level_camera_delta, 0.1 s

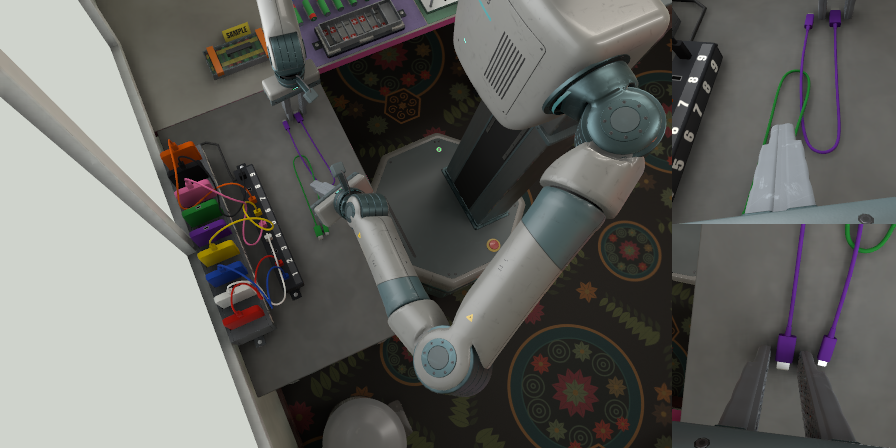R -105 1213 675, 0 100 0, -88 0 -47, 28. L -46 1172 451, -41 76 50, 77 0 64, 0. Base. Camera 1226, 0 96 29, 100 0 0

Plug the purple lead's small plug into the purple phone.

R500501500500500500472 L500500500500500500501 B500500500
